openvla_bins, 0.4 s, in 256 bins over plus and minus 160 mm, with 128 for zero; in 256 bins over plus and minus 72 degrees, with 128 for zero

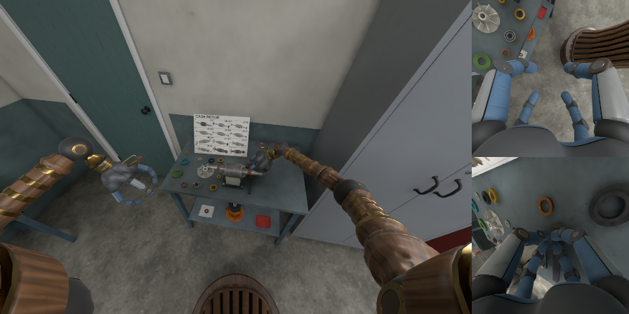R 109 91 1102, -55 50 67, 45 85 -26, 12, tips 0 -17 179, 15 -1 178, -1 15 178, -16 0 179. L -398 149 699, 42 62 66, 80 8 -59, 79, tips 0 49 179, 50 0 179, 0 -49 179, -49 0 179. Base. Head 0 46. Camera 893, 0 -69 -72

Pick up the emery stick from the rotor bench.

140 128 128 128 128 128 21 128 128 128 130 129 129 129 130 129 128 128 128 128 128 128 128 128 128 104 128 128 128 128 128 128 128 128 128 128 128 128 128 128 128 128 128
